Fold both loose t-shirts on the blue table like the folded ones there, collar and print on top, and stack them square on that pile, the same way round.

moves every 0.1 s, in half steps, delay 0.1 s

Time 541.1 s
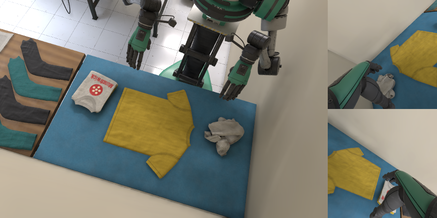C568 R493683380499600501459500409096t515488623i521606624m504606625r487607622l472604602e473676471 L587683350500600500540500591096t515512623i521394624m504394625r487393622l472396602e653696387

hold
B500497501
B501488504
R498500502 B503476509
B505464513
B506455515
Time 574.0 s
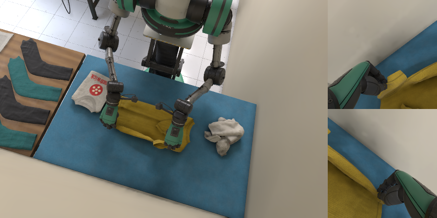C568 R458746319496599484473484405000t514538625i522550626m505549626r487547622l472549609e445721430 L526730294495599484527517595000t514462625i520449626m503452626r487453622l472451609e590718383

R504494515494500501500 L513496548496500501500
R504496517494500501500 L513500548494500499500
R504498517496500501500 L511504548494500499500
R504500515496500501500 L512508546496502501500
R504500513494500501500 L512510542496500501500
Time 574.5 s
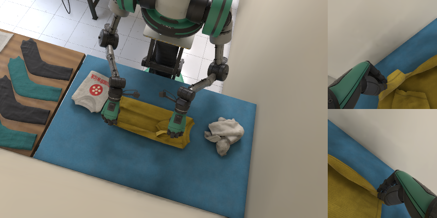C568 R459745323494598480473479406000t514538625i522550626m505549626r487547622l472549609e444723435 L529730307494597478526523594000t514462625i520449626m503452626r487453622l472451609e597722392

R504502513494500501500 L511512538496500501500
R502502512496500501500 L509516536496500501500
R503502510496500501500 L507518533496500501500
R503502508494500501500 L508520529496500501500
R503504508 L507522525e524500528
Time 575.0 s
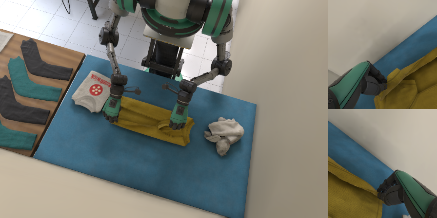C568 R460746326493596474474473407000t514538625i522550626m505549626r487547622l472549609e444724441 L532734318492596474526528593000t514462625i520449626m503452626r487453622l472451609e605725405

R501506508496500501500 L505524523496500501500e523500525
R501504506496500501500 L505524519e516502527
R501506504496500501500 L504522515496500499500
R502504502496500501500 L503520510496500499500
R499506504496500501500 L503522510498500502500
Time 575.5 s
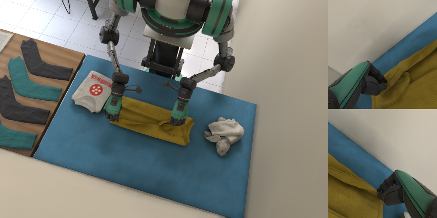C568 R461747327492595470474469408000t514538625i522550626m505549626r487547622l472549609e444725444 L534740323492595470526531591000t514461625i520449626m503451626r487453622l472451609e609725411

R499506504 L503522506498500502500
R500506502498502502500 L501520504496500501500
R500504500496502501500 L501518504
R502502500e494498503 L502514502498500500500
Re492496501 L500508500
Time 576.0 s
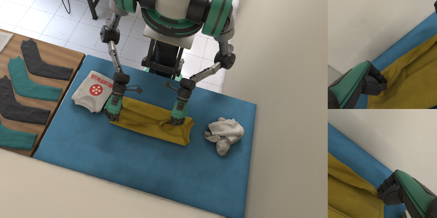C568 R461749328491594467474466410000t514538625i522550626m505549626r487547622l472549609e444726446 L534745324491594468526534591000t514461625i520449626m503451626r487453622l472451609e610726415

R500500500
hold
hold
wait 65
R500500500502500500500t503521492i498489496m500493497 L500500500502500500500t503477491i500515494m501506496r500499500
R500498500504498499500t502510496i499498499m499502499r499508501l498507501 L500500500504500501500t502488495i501505498m501498498r499492501l498493501
